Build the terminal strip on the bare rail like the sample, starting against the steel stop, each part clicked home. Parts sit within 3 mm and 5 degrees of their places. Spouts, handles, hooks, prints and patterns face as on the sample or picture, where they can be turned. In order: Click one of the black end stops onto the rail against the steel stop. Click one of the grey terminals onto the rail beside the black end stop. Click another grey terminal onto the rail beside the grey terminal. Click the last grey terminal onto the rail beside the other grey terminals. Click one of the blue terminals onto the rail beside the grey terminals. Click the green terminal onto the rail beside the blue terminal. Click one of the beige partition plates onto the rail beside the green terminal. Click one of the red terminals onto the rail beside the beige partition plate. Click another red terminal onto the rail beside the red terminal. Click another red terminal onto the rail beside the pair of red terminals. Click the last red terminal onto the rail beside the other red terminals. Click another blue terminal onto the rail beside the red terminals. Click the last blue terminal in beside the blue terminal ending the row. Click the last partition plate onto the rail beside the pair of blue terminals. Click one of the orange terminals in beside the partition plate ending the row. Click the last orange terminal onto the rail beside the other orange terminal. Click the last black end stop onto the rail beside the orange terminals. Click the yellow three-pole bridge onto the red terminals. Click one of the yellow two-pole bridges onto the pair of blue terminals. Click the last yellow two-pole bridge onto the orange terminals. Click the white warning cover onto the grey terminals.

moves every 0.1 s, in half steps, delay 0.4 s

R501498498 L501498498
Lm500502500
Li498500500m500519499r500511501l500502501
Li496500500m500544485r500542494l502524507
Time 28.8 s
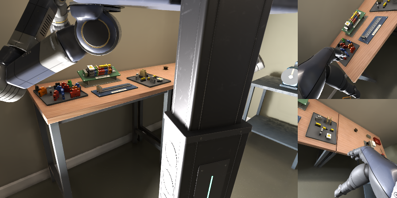C523 R577537521500600500471500596096t515488623i521606624m504606625r487607622l472604602e616540451 L423534430500600500529500404096t515512623i521394624m504394625r487393622l472396602e402542365

Li495500500m501555462r502563467l506554496
Lm502541456r503551448l507561468
Li498500500m502517469r502523457l505538455
Ll501511465
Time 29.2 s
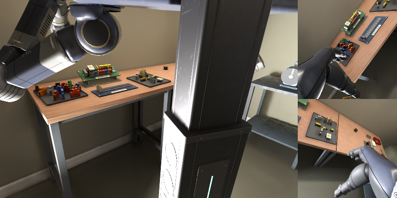C523 R577537521500600500470500596096t515488623i521606624m504606625r487607622l472604602e616540451 L423534430500600500529500404096t515512623i521394624m504399625r488396622l472396603e401542365

Lm500501494l500500486
Lm500500496r500500498l500499494
Rm500498500 Lr500500498
Ri498500500m500481499r500489501l500498501 Lr500500498
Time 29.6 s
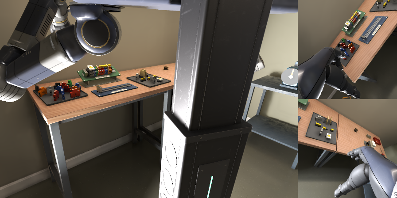C523 R577537521500600500471500596096t515488623i521606624m504606625r487607622l472604602e616540451 L423534430500600500529500404072t515512623i516395624m506456579r490461572l479462570e401542365

Ri496500500m500456485r500458494l502476507 Lr500500498
Ri495500500m502445462r502437467l506446496
Rm502459456r503450448l507439468 Lr500500498
Ri498500500m502483469r502477457l505462455 Lr500499499
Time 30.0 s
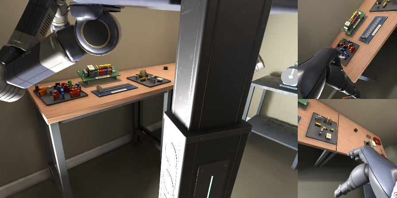C523 R577537521500600500471500596096t515488623i521606624m504606625r487607622l472604602e616540451 L423534430500600500529500404072t515512623i515394624m506456575r490461569l478461561e401542365

Rl501489465 Lr500499499
Rm500499494l500500486
Rm500500496r500500498l500502495
Rm500500497r500500498l500501497 B502499502
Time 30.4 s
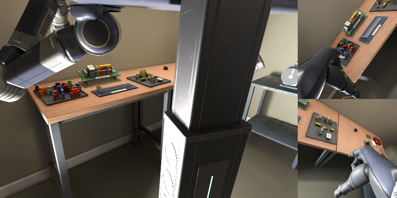C523 R577537521500600500471500596072t515488623i516604624m506545585r490540581l478541586e616540451 L423534430500600500529500404072t515512623i515394624m506456575r490461567l478461560e401542365

Rr500500498 B509497507
Rr500500498 B518493513
Rl501500499 L500502504 B527490520
Rr500500499 B535487526
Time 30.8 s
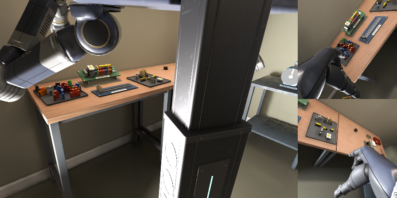C523 R577537521500600500471500596072t515488623i515605624m506544576r490539570l478539562e616540451 L423534430500600500529500404072t515512623i515394624m506456575r490460566l478461560e401542365

Rr500501499 B543485531
B548483535
Rr500501499 B552481538
B555480541
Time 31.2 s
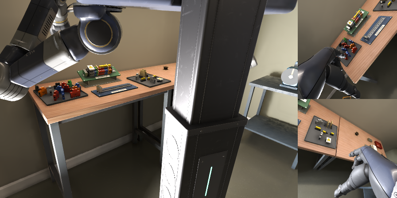C523 R570537533500600500466500594072t515488623i515605624m506544575r490539568l479539560e613540462 L420534434500600500534500406072t515512623i515394624m506456575r490460566l478461560e402542368

B558480542
B558481542
B556481541
B553482539
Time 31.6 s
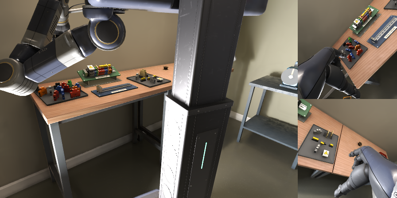C523 R555537557500600500457500590072t515488623i515605624m506544575r490540567l479539560e604540493 L415534444500600500543500410072t515512623i515394624m506456575r490460566l478461560e403542377

B549483536
B543484532
B536486527
B529489522
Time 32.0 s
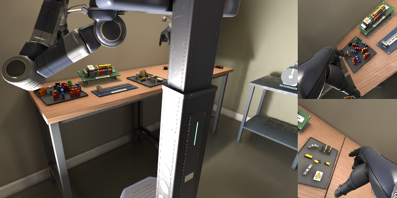C523 R527537589500600500445501583072t515488623i515605624m506544575r490540566l479539560e587540528 L405534458500600500555500417072t515512623i515394624m506456575r490460566l478461560e403542388

B521493516
B512496509
hold
hold
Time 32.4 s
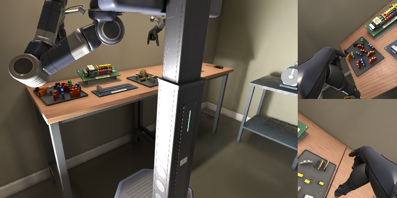C523 R508537608500600500437501578072t515488623i515606624m506544575r490540566l479539560e572540554 L398534466500600500563500422072t515512623i515394624m506456575r490460566l478461560e403542396

hold
hold
hold
R498502501
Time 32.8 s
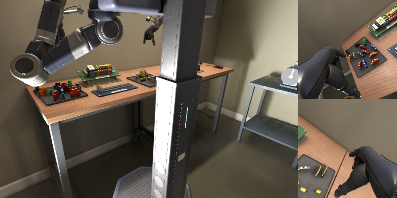C523 R502537611500600500436500576072t515488623i515606624m506544575r490540566l479539560e566540562 L396534467500600500564500424072t515512623i515394624m506456575r490460566l478461560e402542398

hold
hold
hold
L500500497
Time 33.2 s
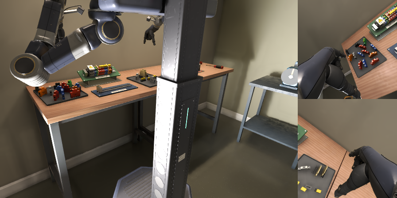C523 R502537611500600500436500576072t515488623i515606624m506544575r490540566l479539560e566540562 L396534467500600500564500423072t515512623i515394624m506456575r490460566l478461560e402542398

L498506497500498500500
L493516495500496497500
L489524493502494496500
L486532488502492496500
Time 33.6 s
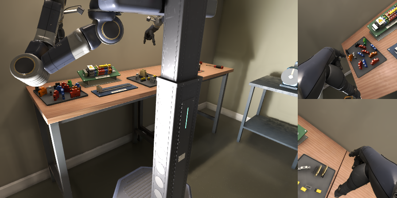C523 R503537611500600500436500576072t515488623i515606624m506544575r490540566l479539560e566540562 L396534467500600500564500424072t515512623i515394624m506456575r490460566l478461560e402542398

L483540485502490496500
L483548485503488498500e545552495
L485556484502486496500e553558499
L488560484502486496500e561558500
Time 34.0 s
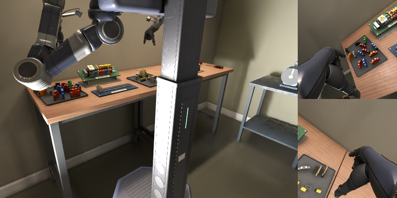C523 R502537611500600500436500576072t515488623i515606624m506544575r490540566l479539560e566540562 L394538466502600500567499426072t515512623i515394624m506456575r490460566l478461560e405545397

L489564483503486498500e569560504
L493568485503488498500e574560510
L499568488503488498500e578558518
L502564493503486498500e581554528
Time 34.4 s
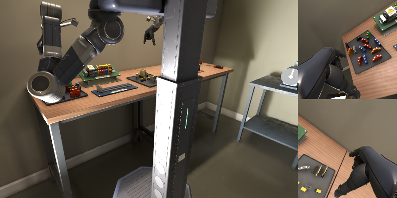C523 R502537611500600500436500576072t515488623i515606624m506544575r490540566l479539560e566540562 L390549463506600502574497432072t515512623i515394624m506456575r490460566l478461560e414556396

L504560499503488500500e581550538
L505554503502490503500e580544547
L507548509502490503500e578538553
L508538514505490503500e573532560
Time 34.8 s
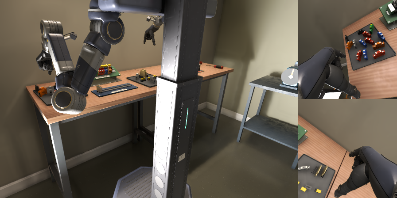C523 R502537611500600500436500576072t515488623i515606624m506544575r490540566l479539560e566540562 L389564461508600506580497440072t515512623i515394624m506456575r490460566l478461560e431569398

L508528517505492506500e566526565
L505520519503492508500e558518567
L500512520503492508500e550510567
L498504520503494508500
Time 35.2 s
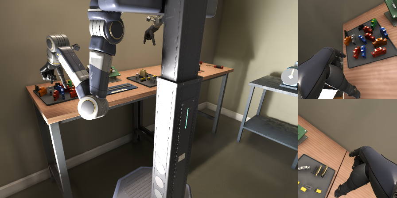C523 R503537611500600500436500576072t515488623i515606624m506544575r490540566l479539560e566540562 L390576463506599509584500446072t515512623i515394624m506456575r490460566l478461560e449579408

L498498520503494508500
L497496515503494508500e531500562
L496494514503494508500e526498559
L495492509502496506500e516496543
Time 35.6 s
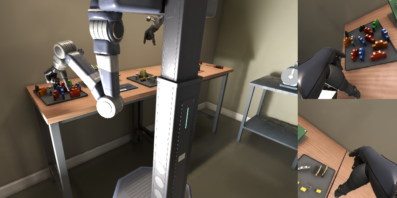C523 R503537611500600500436500576072t515488623i515606624m506544575r490540566l479539560e566540562 L390580467500599512587506452072t515512623i515394624m506456575r490460566l478461560e462583422

L495492507502498506500e509496528
L495494504e506496518
L498498501501498502500e503498510
hold
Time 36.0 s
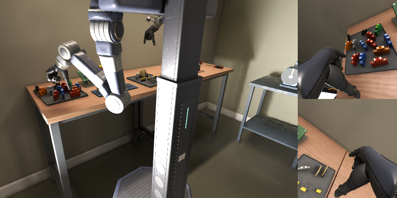C523 R503537611500600500436500576072t515488623i515606624m506544575r490540566l479539560e566540562 L389579471494599514589511456072t515512623i515394624m506456575r490460566l478461560e468583435

hold
hold
hold
L502500496
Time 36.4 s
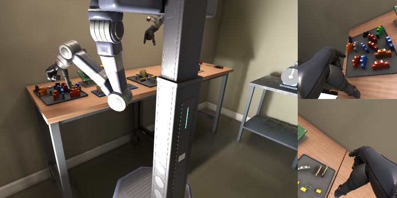C523 R503537611500600500436500576072t515488623i515606624m506544575r490540566l479539560e566540562 L388578472492599515589514457072t515512623i515394624m506456575r490460566l478461560e470583439

hold
L502500496
hold
hold
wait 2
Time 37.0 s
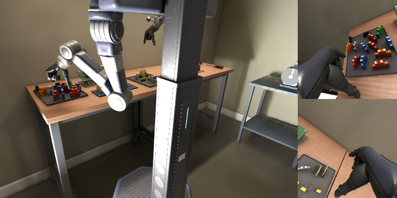C523 R503537611500600500436500576072t515488623i515606624m506544575r490540566l479539560e566540562 L389578472492599515589514457072t515512623i515394624m506456575r490460566l478461560e470583440

hold
L500500500
L500498503502500499500
L501498504
L501498507502498499500
L500498510e495498507
L500496510502498499500e491500505
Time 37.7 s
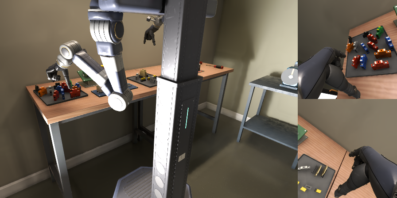C523 R503537611500600500436500576072t515488623i515606624m506544575r490540566l479539560e566540562 L389577473492599515589514457072t515512623i515394624m506456575r490460566l478461560e470583440

L499496508e488500504
L500496510503498498500e488500504
L499494511e487500503
L499494511502498499500e487498503
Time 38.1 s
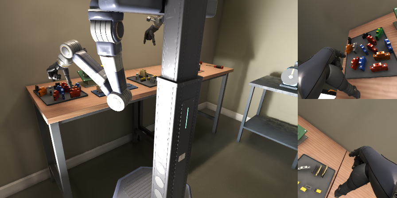C523 R503537611500600500436500576072t515488623i515606624m506544575r490540566l479539560e566540562 L388577475493598516590513458072t515512623i515394624m506456575r490460566l478461560e469583440

L499494511e487500503
L500494513500498497500e484500502
L497494512e483500501
L496494511500496500500e483500498
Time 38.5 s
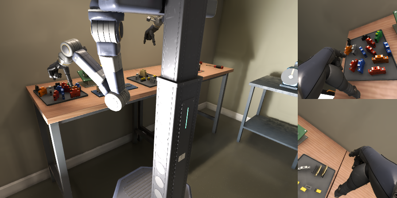C523 R503537611500600500436500576072t515488623i515606624m506544575r490540566l479539560e566540562 L388576478494598517590513459072t515512623i515394624m506456575r490460566l478461560e467583440

L497494510500496500500e483502498
L499494508498496501500e483502498
L499496508497496500500e482500496
L498498507497496500500e482500494
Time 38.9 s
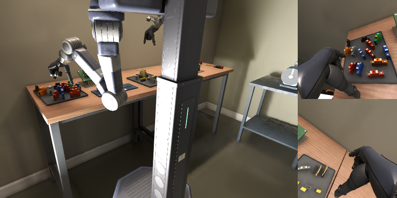C523 R503537611500600500436500576072t515488623i515606624m506544575r490540566l479539560e566540562 L388575481495598517591511461072t515512623i515394624m506456575r490460566l478461560e463583441

L497498505497496500500e483500491
L498500504496496501500e483500491
L498502501496496501500e483500491
L500502500496496501500e484500490
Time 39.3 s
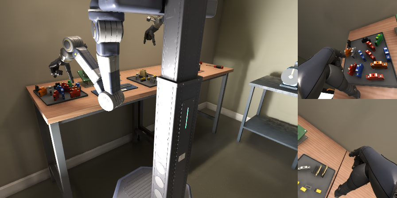C523 R503537611500600500436500576072t515488623i515606624m506544575r490540566l479539560e566540562 L387574483494599515593511464072t515512623i515394624m506456575r490460566l478461560e460583440

L500502500496496501500e484500490
L500504500494496499500e484500490
L500506497494496499500
L499508496496496501500e490498487
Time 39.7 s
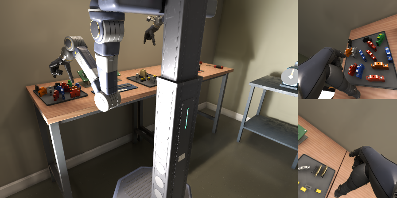C523 R503537611500600500436500576072t515488623i515606624m506544575r490540566l479539560e566540562 L387574484494599511594510467072t515512623i515394624m506456575r490460566l478461560e456583437

L502508496496498501500e489500483
L502508493494496499500e489500486
L502508496e490498490
L501506494497498500500e493498491
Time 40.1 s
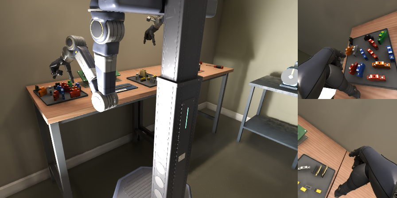C523 R503537611500600500436500576072t515488623i515606624m506544575r490540566l479539560e566540562 L387575484493600507595509469072t515512623i515394624m506456575r490460566l478461560e453583436

L501506494496498501500e494500492
L501506494496498501500e495500494
L502504496497498500500e496498495
L502502496e496498495
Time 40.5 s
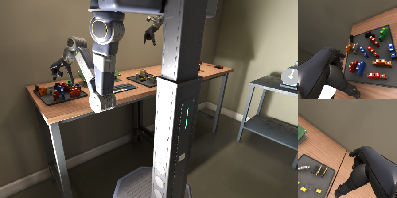C523 R503537611500600500436500576072t515488623i515606624m506544575r490540566l479539560e566540562 L387577483493600504595508471072t515512623i515394624m506456575r490460566l478461560e451583432

L502502496500498500500
hold
hold
hold
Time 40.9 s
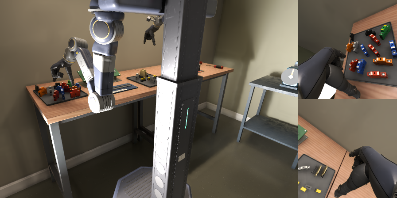C523 R503537611500600500436500576072t515488623i515606624m506544575r490540566l479539560e566540562 L387578483493600501596507473072t515512623i515394624m506456575r490460566l478461560e451583431

hold
L499498506
L495494519503504500500
L492488535508506501500e461494502
L491482547511506501500e447490501
